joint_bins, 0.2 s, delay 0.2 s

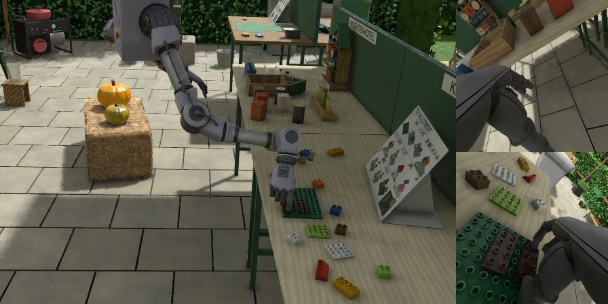R joints 8 38 66 2 -90 106, 352 -679 11, -1 0 -100, -47 -89 0, 30, tips 15 16 108, 24 77 109, 5 45 63, -12 43 55, -28 40 50. L joints -39 59 111 24 -30 37, 344 483 25, 0 0 -100, -100 0 0, 96, tips 15 12 123, 26 -105 124, 5 -106 125, -16 -106 122, -40 -102 103. Torso joints 490. Base. Camera -286 -1948 819, 30 87 -40, 95 -31 4

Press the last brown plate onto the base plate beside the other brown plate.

125 131 135 131 123 129 111 129 124 132 129 131 132 128 127 134 128 127 132 129 126 132 128 128 128 128 128 128 255 128 128 128 128 128 128 128 128 128 128 128 128 128 128 128 128 128 128 128
